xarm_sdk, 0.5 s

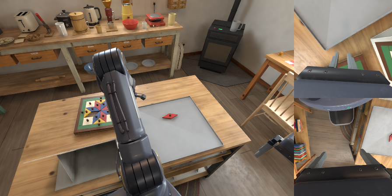R 378 2 398, 0 0 -100, 0 100 0, 110. L 192 628 93, 0 0 -100, -75 -67 0, 27. Base. Head 62 46. Camera 10 72 802, 33 61 -72, 88 -47 0
right.set_servo_cartesian([377.6, 2.2, 398.0, -180.0, -0.1, -180.0])
right.set_gripper_position(850)
left.set_servo_cartesian([191.5, 628.2, 92.5, -180.0, 0.3, -48.2])
left.set_gripper_position(207)
base.move(0.0, 0.0, 0.0)
head.move(61.7, 45.9)

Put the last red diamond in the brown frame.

right.set_servo_cartesian([377.6, 2.2, 398.0, -180.0, 0.0, -180.0])
left.set_servo_cartesian([297.2, 577.7, 92.5, -180.1, 0.1, -69.1])
base.move(-0.1, 0.0, 0.0)
